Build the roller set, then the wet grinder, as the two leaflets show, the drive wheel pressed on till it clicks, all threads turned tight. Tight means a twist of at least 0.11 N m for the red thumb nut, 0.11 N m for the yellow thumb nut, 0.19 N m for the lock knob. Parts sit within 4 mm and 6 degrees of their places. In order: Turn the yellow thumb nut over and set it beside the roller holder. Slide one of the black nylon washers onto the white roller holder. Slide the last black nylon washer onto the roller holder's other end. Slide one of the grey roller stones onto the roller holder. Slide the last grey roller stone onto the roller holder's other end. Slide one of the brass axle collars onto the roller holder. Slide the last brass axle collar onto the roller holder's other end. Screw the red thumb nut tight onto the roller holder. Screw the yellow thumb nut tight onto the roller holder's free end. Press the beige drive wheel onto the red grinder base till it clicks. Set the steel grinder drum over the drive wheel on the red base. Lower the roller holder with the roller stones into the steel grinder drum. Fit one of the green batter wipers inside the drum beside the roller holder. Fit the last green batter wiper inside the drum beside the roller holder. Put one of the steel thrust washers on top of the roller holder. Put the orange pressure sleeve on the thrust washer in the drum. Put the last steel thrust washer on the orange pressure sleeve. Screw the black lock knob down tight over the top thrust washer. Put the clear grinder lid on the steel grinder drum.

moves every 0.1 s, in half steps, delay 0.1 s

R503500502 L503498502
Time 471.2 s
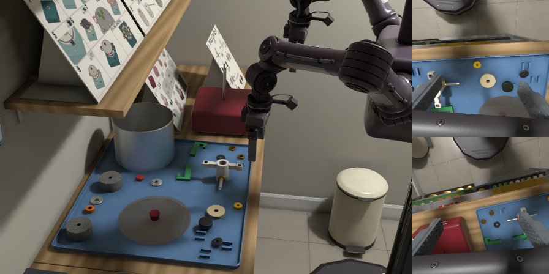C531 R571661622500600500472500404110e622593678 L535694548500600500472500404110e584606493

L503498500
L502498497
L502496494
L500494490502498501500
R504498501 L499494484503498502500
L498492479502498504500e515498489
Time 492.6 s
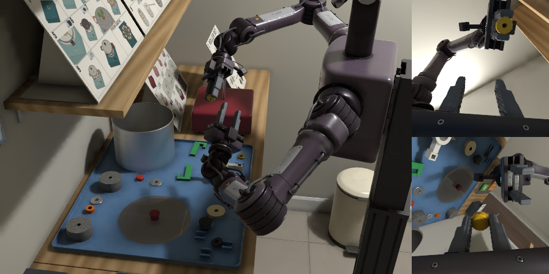C531 R503685607477551417557438446025e595638691 L519681587523450584421441486043e531678463

R493574507537500489500
R493596510549500486500e429464459
R491610513556500483500e415458444
R491614516558500485500e407468431
R493612517559500486500e403476416
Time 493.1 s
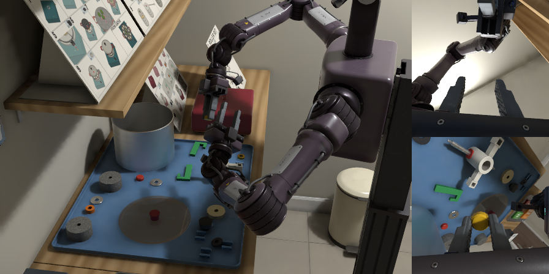C531 R501708609485580442551456426025e579630682 L519681587523450584421441486043e531678463

R493612517558500485500
R493608517555500485500
R495598514545500488500
R497582510534500490500e441548431
R501556508521500495500
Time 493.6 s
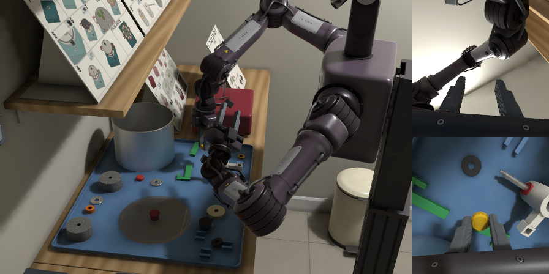C531 R498738613497599489548492413025e555630658 L519682587523450583421441486043e531678463

R504532505511500498500
R503512502
hold
hold
hold
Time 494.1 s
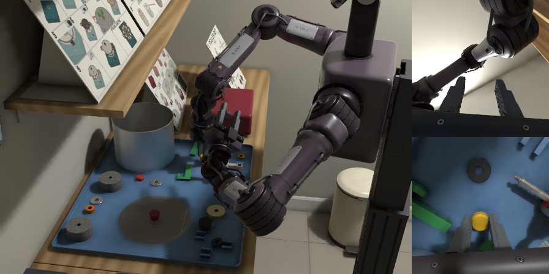C531 R498747614500600500548500412025e550636651 L519681587523450584421441486043e531678463

hold
hold
R503498502
R502498504
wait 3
R504502501
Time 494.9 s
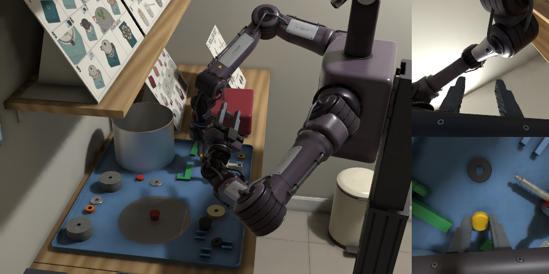C531 R498747615500600500548500412025e550636651 L519682587523450584421441486043e531678463

R504504501
R503510500
R502514501e496524502
R502516501e498524506
R503516502e498522503
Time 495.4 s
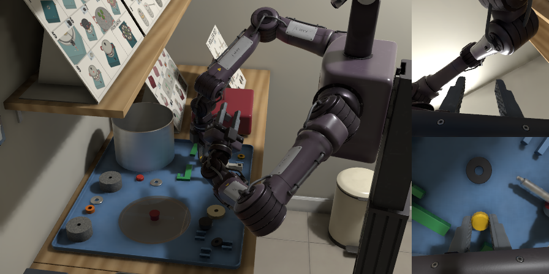C531 R498749615500600500548500412025e550638652 L519681587523450584421441486043e531678463

R502510501
R502506501
hold
hold
hold
R504502501499500502516
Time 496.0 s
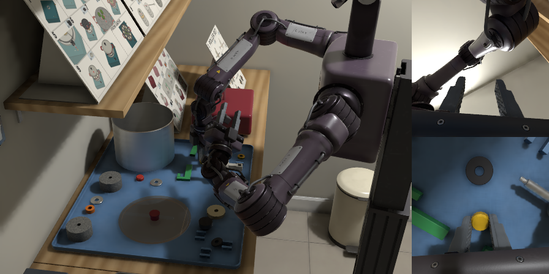C531 R498751615500600500548500412025e549641652 L519681587523450584421441486043e531678463

hold
hold
R502502501
hold
hold
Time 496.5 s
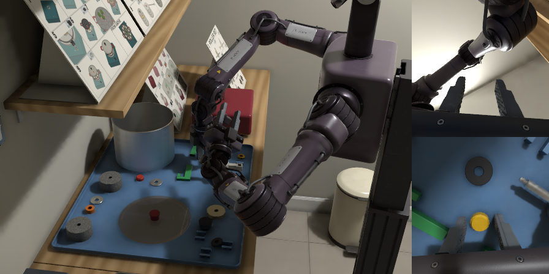C531 R498752615499600499548500412040e550641652 L519682587523450584421441486043e531678463

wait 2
R502498501
R502494501
R504482505
R507466510
R515454520
R521448532
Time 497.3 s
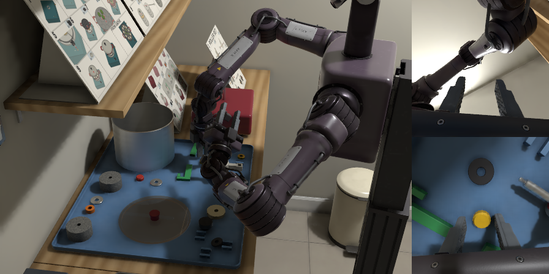C531 R498748616499600499547500412041e551639654 L519682587523450584421441486043e531678463

R524446546
R528446557e538460537
R530444561
R532444562
R531448556
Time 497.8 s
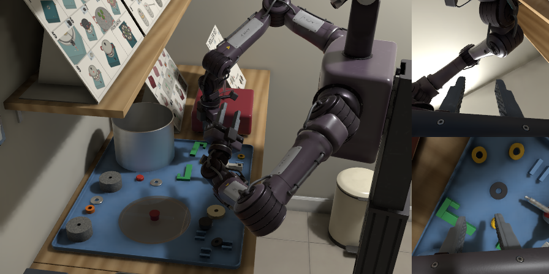C531 R504733629499600499548500412041e561628665 L519682587523450584421441486043e531678463

R528456550
R521468539
R513478524
R508488513
hold
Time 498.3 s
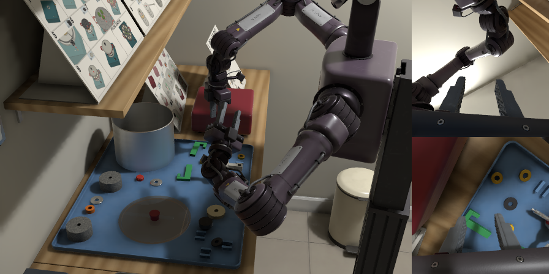C531 R510723641499600499548500412041e572623673 L519681587523450584421441486043e531678463

hold
hold
B496502500
R503498500 B486508501
B473516502
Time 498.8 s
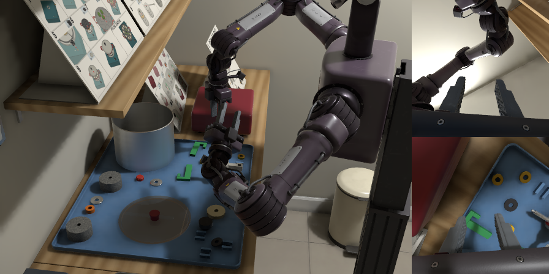C531 R510722641500600499548499412041e572623673 L519682587523450584421441486043e531678463

B462523502
B458525502
B462522502
B473516501
B488507500
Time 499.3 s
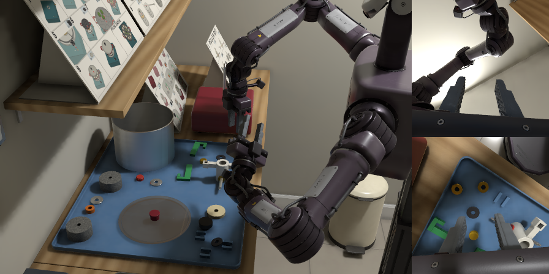C531 R526721620499600500548501412041e586623656 L536681566522450583421440485043e546678445

hold
hold
hold
hold
hold
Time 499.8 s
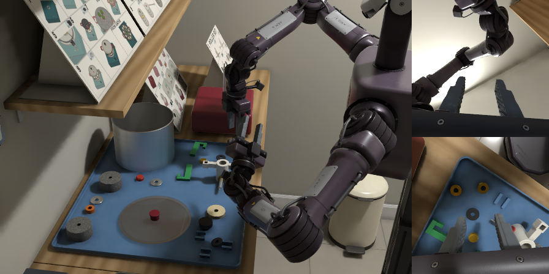C531 R525723622500600499548499412041e587623653 L534682568522450584421441485043e547678443

hold
hold
hold
hold
R502498497500494500500
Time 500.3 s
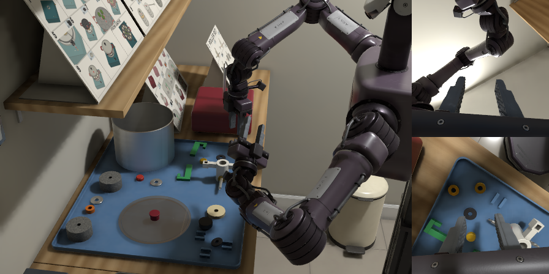C531 R526722620499600499548500412041e588623653 L535682566522450584421441485043e548678442

R501498491500484500500
R498500486500470500500
R494502484500458500500
R493504478500446503500
R491504474500438503518e482504484
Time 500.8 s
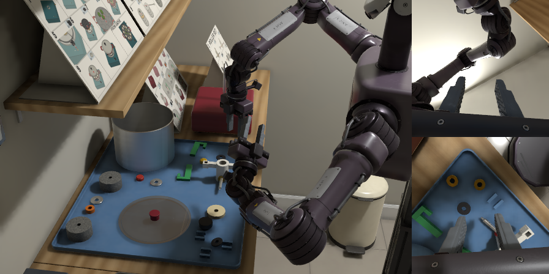C531 R525723617500600499570500428041e586622651 L535682566522450584421441485043e548678442

R490502473500436500500e477506481
R491502474500436500500e477498477
R491504471500434500500
R493504473500434500500
R491502474499434502500
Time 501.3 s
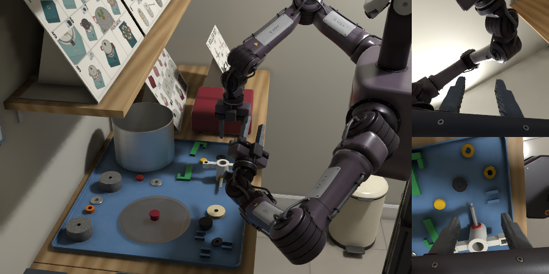C531 R521724609500600499599500483059e581621645 L535681566522450584421441485043e548678442

R491502474500436503500e482504480
R491504474500436503500e481506479
R491504474500434500500
R491502474500434500500
R490502473499434502500e483502476
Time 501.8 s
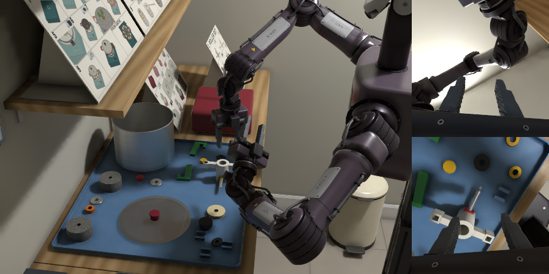C531 R518725602500600499590500545059e576620639 L535681566522450584421441485043e548678442

R491504474499436502500e482510480
R491504474500436500500
R491504474502434501500
R491502474500436503500e485502472
R495502477499444502500e487510484
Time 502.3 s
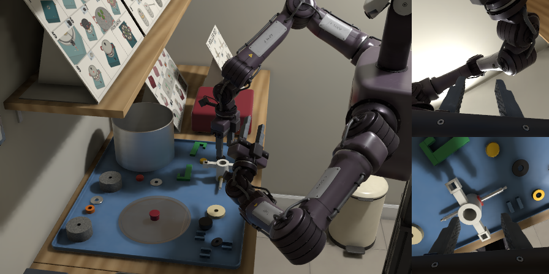C531 R515726594500600499546500589059e572620631 L535682566522450584421441485043e548678442

R496502482500452500500e487508484
R498500489500466500500e490502483
R500500493499480502500
R500498497499490502500
R502498501
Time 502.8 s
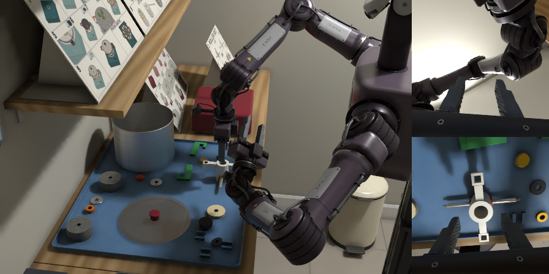C531 R514727590500600499514501599059e570621628 L535682566522450584421441485043e548678442

hold
hold
R503506500
R503514500
R503528502503500500500
R505538503
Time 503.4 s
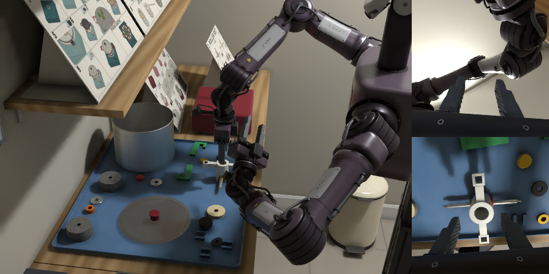C531 R514729590500600499513501599059e570621628 L535682566522450584421441485043e548678442

R504536501e488536504
R503528502e490536507
R503518502500502500500
R503508502
hold
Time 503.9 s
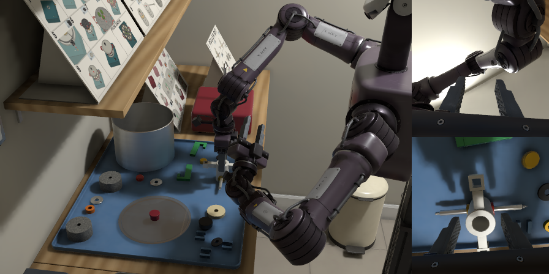C531 R514737590500600500514500599059e567628628 L535682566522450584421441485043e548678442

R503500500
R503500500500500500460
R503498502500500500460
R503498502500500500460
hold
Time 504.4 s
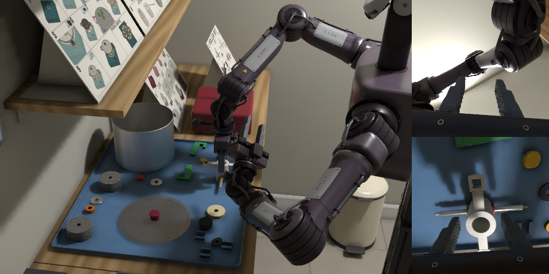C531 R514738590501600500514500599059e567629628 L535682566522450584421441485043e548678442

R503498500499500502460
R503498500499500502460
R502498501500500500490
R502500501500500500490
R503498502500500500490
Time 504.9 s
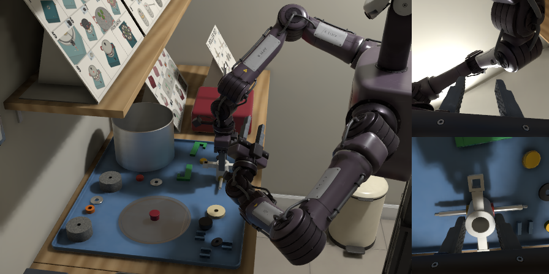C531 R514738590500600500514500599041e567629628 L535682566522450584421441485043e548678442

hold
hold
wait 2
R504488501
R509472504500498500500
R527452514500492500500
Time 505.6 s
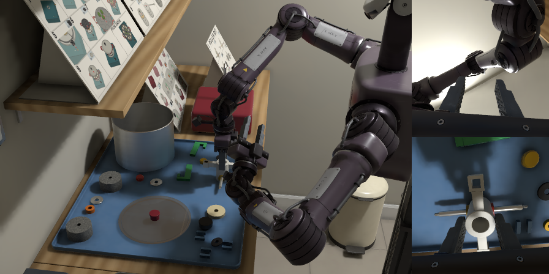C531 R514736590500600500514500599041e567628628 L535682566522450584421441485043e548678442

R547440524499484502500
R572444537499478502500
R590456547500476500500
R591466548500474500500
R580472542498476499500
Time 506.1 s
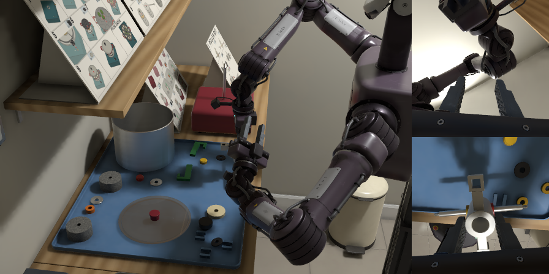C531 R531723600499600500496500600041e580617641 L536681566522450584421441485043e548678442

R557480531500482497500e543498540
R536488518501488498500e523506526
R517494507
hold
hold
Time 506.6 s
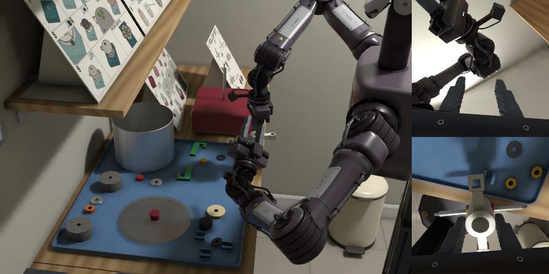C531 R542720606500600500483500599041e591615651 L535682566522450584421441485043e548678442

hold
L501506496493500503500
L497516490485502507500
L492532480474506516500
L486546468462508522508
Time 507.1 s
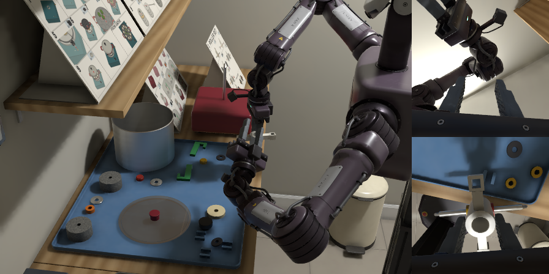C531 R542720606500600500483500599041e591615651 L535684565525458587423437491043e548675441

L480560459451508527500
L478568452445510532500
L475570448442514533500
L474572447441514531500
L472572446441514531500
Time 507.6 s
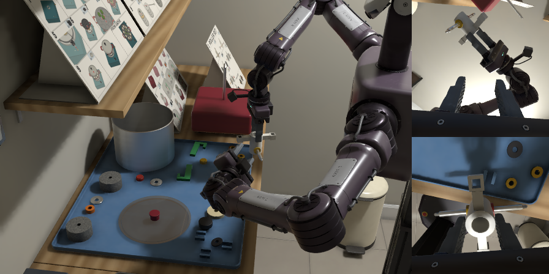C531 R542719605500600500483500599041e591615651 L528702552538511592443424532043e553660433

L472572443441516531500
L473572441441518531500
L474570440441520531500
L474570437440520529500e448478542
L471568438440520529500e446478548
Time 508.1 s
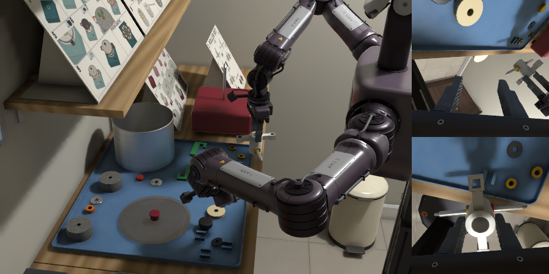C531 R542720605500600500483500599041e591615651 L519722535539567564472443577051e547655437

L469566436440520529500e447478553
L469564436440520529500
L472556443445518525500e453476560
L476546451453516521500e459470561
L483532466467512516500e470474550
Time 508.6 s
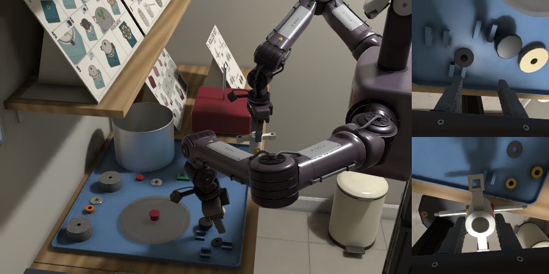C531 R542720606500600500483500599041e591615651 L511739518526596513497487599051e535648450

L491518479479508509500e479484537
Le489494519
L504502498
hold
hold
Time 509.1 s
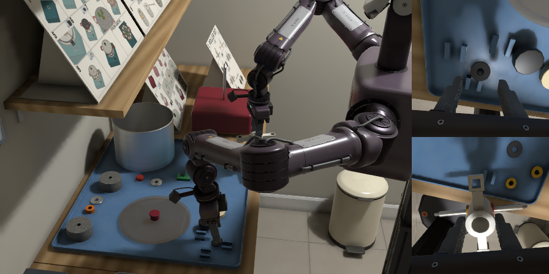C531 R542720606500600500483500599041e591615651 L508742514521598499503500600051e530644457

L502498501
hold
L503502502
L504506501
L506516499
L506526499
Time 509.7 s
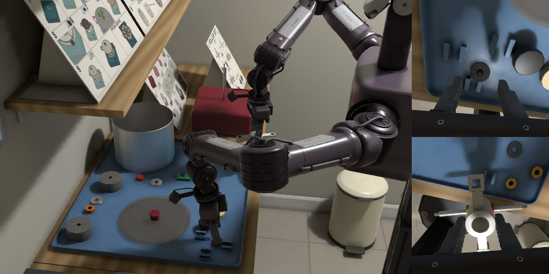C531 R542720606500600500483500599041e591615651 L508743514521598499503500600051e530645457

L507528500
L507524500
L504518501
L502510501
hold
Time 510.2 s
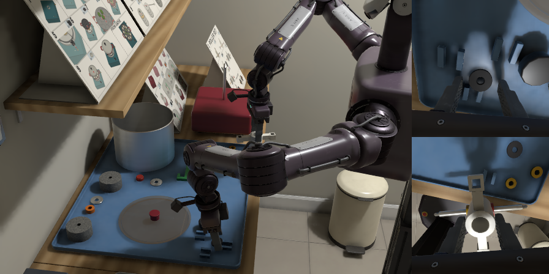C531 R542720606500600500483500599041e591615651 L509750514521598499503500600051e529648458

L504500501
L504498501
hold
hold
hold
L502498501499500502460
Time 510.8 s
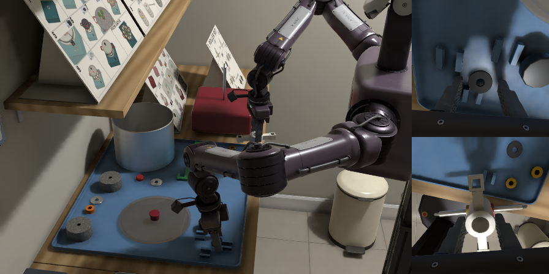C531 R542720606500600500483500599041e591615651 L509751514521598499503500600051e529648458

L502498501499500502460
L503498500500500500460
hold
L502498504502500501460
L503498510502500501467
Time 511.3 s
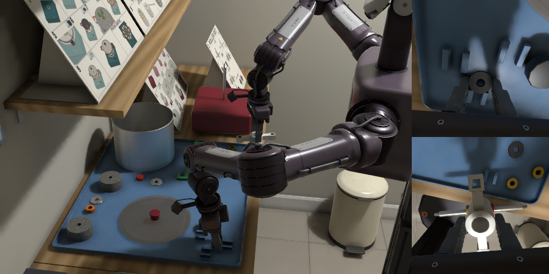C531 R542719605500600500483500599041e591615651 L510751512521598499503501600033e530648458

hold
hold
hold
hold
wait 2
R503498495 L502486511
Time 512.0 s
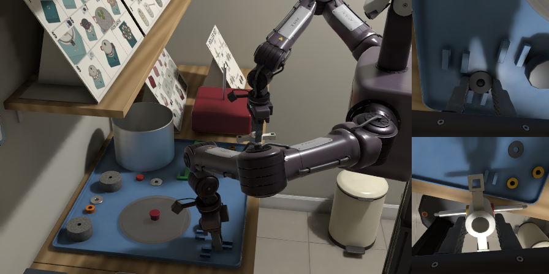C531 R542720605500600500483500599041e591615651 L510751512521598498503502600032e529648458

R502500487500504500500 L505474513507502500500
R502504470500508500500 L510458520516508502500
R501506454500512500500 L518452523522516503500
R499506446500514500500 L527460531533528506500
R500506448499514502500 L534476539543536509500
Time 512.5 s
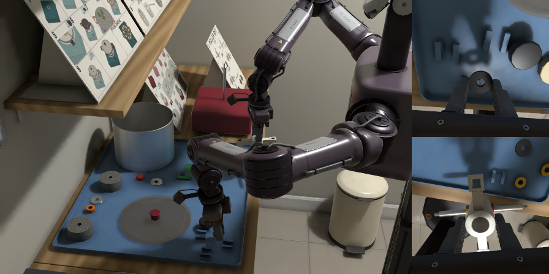C531 R542721599500600500489500599041e587616648 L511743517519598507510491599032e533646453

R499504463499510502500 L535488547550538513500e542510449
R501502478500506500500 L539492552552540517500
L541492553553540523500
L540492551552538527500
R503498502 L538490549550534530500
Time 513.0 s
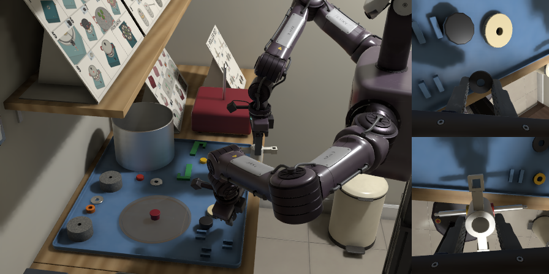C531 R541722590500600500497500600041e581617643 L520740528515591539544458580032e545650438

L538490549549532535500
L540490548549530538500
L540490548547528541500
L538490547548524544500
L538490547546520545500
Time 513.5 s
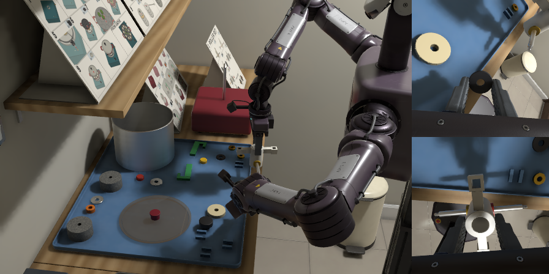C531 R541722590500600500497500600041e581617643 L529737542507568573579451538032e556655430

L538488547544518549500
L538488547543514550500e480532515
L534490549536508546500
L527490551529504538500
L520492551520502527500
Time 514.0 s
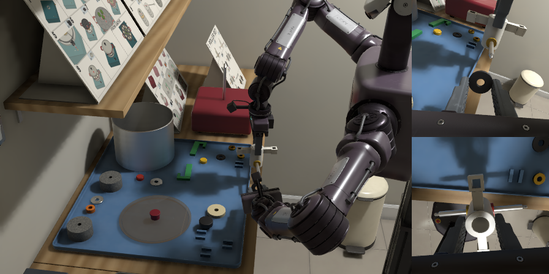C531 R541722590500600500497500600041e581618643 L540734556497531595599488507032e553662433

L512496545511502513500
L506496533504500505500
L503498520
hold
L502500501500500500500
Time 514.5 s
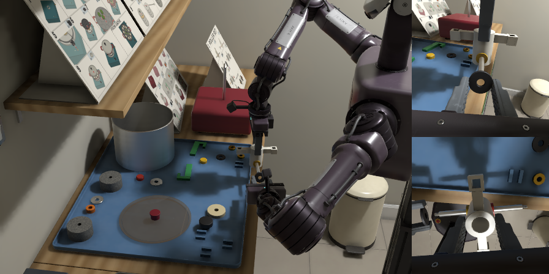C531 R541722590500600500497500600041e581617643 L542733567495521598600500505032e546669440

hold
hold
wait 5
L502498504502502501500
L503498507
L503500510503500500500
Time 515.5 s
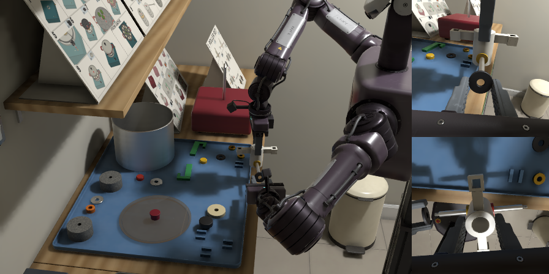C531 R541722590500600500497500600041e581617643 L542733567495520598600500505032e546669441

L504500512504500501500
L504498512
L502498511
L501498516
L502498518
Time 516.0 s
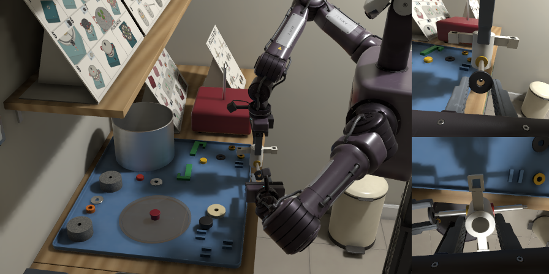C531 R541722590500600500497500600041e581617643 L542733570495518598600501505032e544671443

L503500517
L503500517
L502498521
L501498526
L502498531
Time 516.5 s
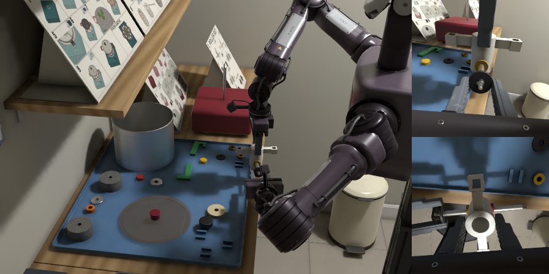C531 R541722590500600500497500600041e581617643 L542733575495518598600501505032e541674447

L501498533
L502498531
L503498527
L502498518
L502498511
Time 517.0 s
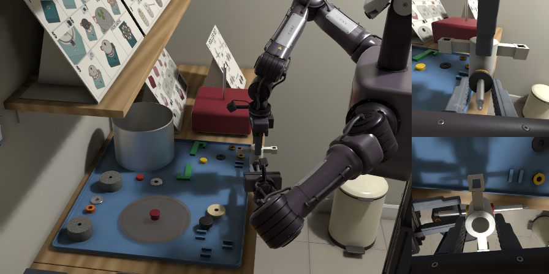C531 R541722590500600500497500600041e581617643 L541733582495518598600501505032e538677453

Le493498510
hold
hold
hold
L502498501500500500512
hold
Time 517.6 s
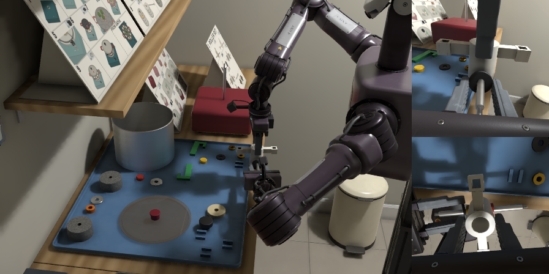C531 R541722590500600500497500600041e581617643 L541733584495518598600501505032e537677454

hold
hold
hold
hold
hold
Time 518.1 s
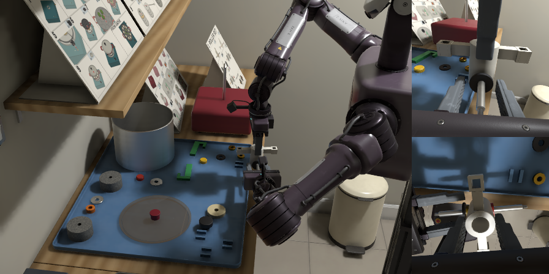C531 R541722590500600500497500600041e581617643 L541733584495518598600501505044e537677454

hold
L503498495
L504498488
L504500473
L504500453
